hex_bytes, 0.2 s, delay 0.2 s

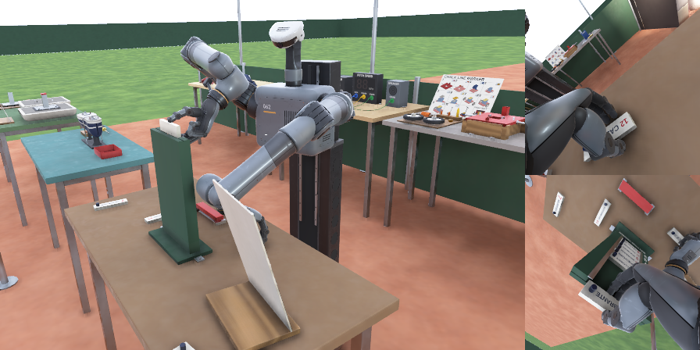R -258 251 1120, -83 1 -56, 0 100 1, 27, tips 16 26 123, 26 70 125, 6 70 124, -14 43 56. L -50 592 1061, 0 100 2, -84 1 -54, 42, tips 16 -17 124, 26 -76 125, 6 -76 125, -13 -40 67. Base. Camera 612, -1 34 94, 100 3 0

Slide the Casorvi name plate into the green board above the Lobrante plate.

7FD92A804800800800DE78008008008008008008008008008008008007FF7FE808800800800B698007F08007FC82080080082B800800800800800800800
